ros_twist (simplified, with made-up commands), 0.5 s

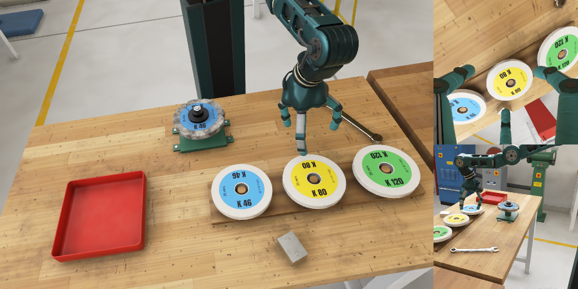R 625 -22 149, 21 11 -97, 92 31 23, 107, tips 0 -65 153, 52 30 153, -52 30 153. Base. Camera 1008 -343 697, -62 15 -77, 34 94 -9

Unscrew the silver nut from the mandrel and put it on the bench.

twist: {linear: {x: 0.041, y: -0.090, z: 0.085}, angular: {x: 0.00, y: -0.17, z: 0.66}}
gripper: {position: 0.069}
thumb: {thumb_x: 0.000, thumb_y: 0.027, thumb_z: 0.000}
index: {index_x: -0.031, index_y: -0.019, index_z: 0.000}
middle: {middle_x: 0.030, middle_y: -0.018, middle_z: 0.000}
cmd_vel: {linear: {x: 0.000, y: 0.000}, angular: {z: 0.000}}
